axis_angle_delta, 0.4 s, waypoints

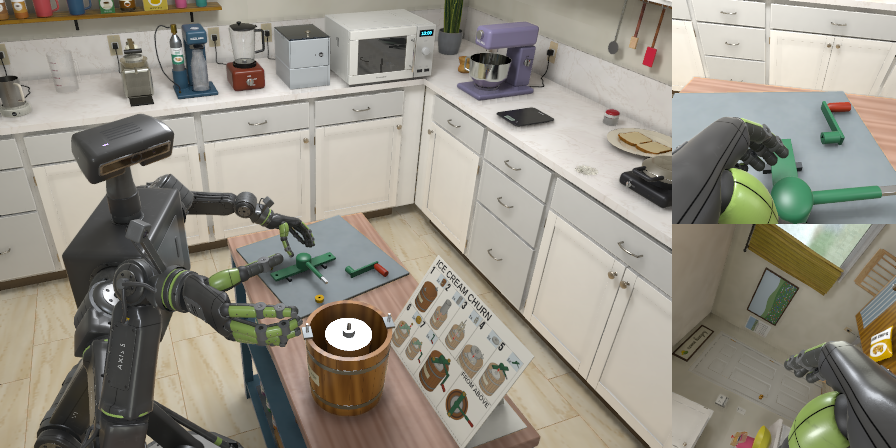R 407 -436 1455, 95 26 15, 27 -96 -4, 96, tips 15 -12 123, 21 106 124, 4 106 125, -13 107 122, -28 104 102. L 353 456 895, 45 -46 -77, -71 -70 0, 68, tips 15 -5 125, 21 -88 125, 4 -88 125, -13 -89 122, -27 -90 109. Base. Camera 489 -1047 1946, -1 84 -54, 100 3 1

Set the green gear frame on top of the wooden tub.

right position: 0.0 0.0 0.0
left position: 0.3 -0.3 -1.7; gripper: 5.6; thumb: 0.1 -0.7 0.0; index: 0.0 0.4 0.0; middle: 0.0 0.2 0.0; ring: 0.0 0.2 0.0; little: 0.0 0.1 0.0
base: 0.0 0.0 0.0
